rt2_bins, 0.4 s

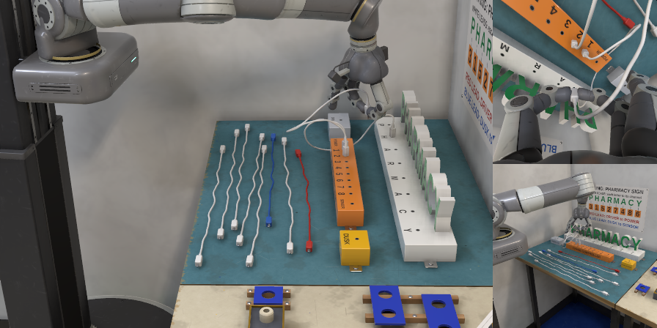R 706 172 937, 7 17 -98, -68 73 8, 6, tips 0 -17 157, 30 96 176, 0 13 159, -30 95 176. Base. Camera 768 -1593 1660, -18 88 -44, 98 18 -3

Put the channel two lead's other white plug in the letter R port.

0 173 88 117 115 137 65 255 128 128 128 128 128 128 128 128 128 128 128 128 128 128 128
